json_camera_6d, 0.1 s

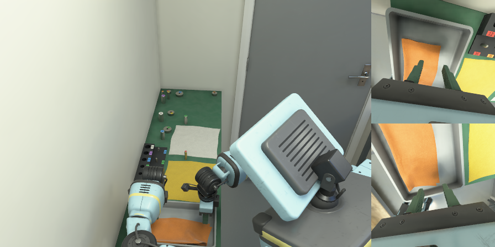R 79 355 1277, 0 76 65, 12 -64 76, 46. L -111 342 1297, 1 75 66, 14 -65 74, 47. Base. Camera 1148, 0 -80 -60
{"right": {"position": [0.079, 0.355, 1.277], "rotation": [-0.992, -0.077, 0.095, 0.123, -0.641, 0.758], "gripper": 0.046}, "left": {"position": [-0.111, 0.342, 1.297], "rotation": [-0.991, -0.081, 0.109, 0.135, -0.655, 0.744], "gripper": 0.047}, "base": [0.000, 0.000, 0.000]}

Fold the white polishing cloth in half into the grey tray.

{"right": {"position": [0.090, 0.334, 1.300], "rotation": [-0.991, -0.084, 0.101, 0.132, -0.598, 0.790], "gripper": 0.050}, "left": {"position": [-0.099, 0.321, 1.320], "rotation": [-0.990, -0.088, 0.115, 0.145, -0.613, 0.777], "gripper": 0.050}, "base": [0.000, 0.000, 0.000]}
